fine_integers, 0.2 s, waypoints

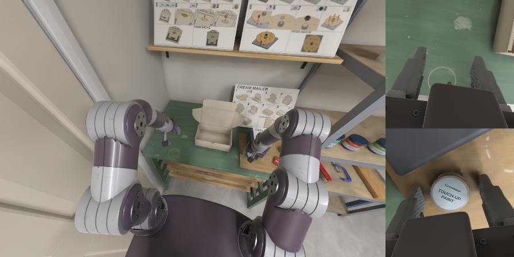R 496 -242 29, 21 -5 -98, -26 -97 0, 74. L 469 240 162, 50 0 -87, 0 -100 0, 60. Base. Camera 19 18 737, 64 15 -75, 23 -97 0
49604,-24153,2873,30715,-4048,3321,7371,46921,24016,16188,30327,-9,8045,6002,0,0,0

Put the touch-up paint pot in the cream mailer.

49586,-24179,2876,30714,-4053,3325,3571,46922,24008,16194,30328,-10,8040,6002,13,-6,-1
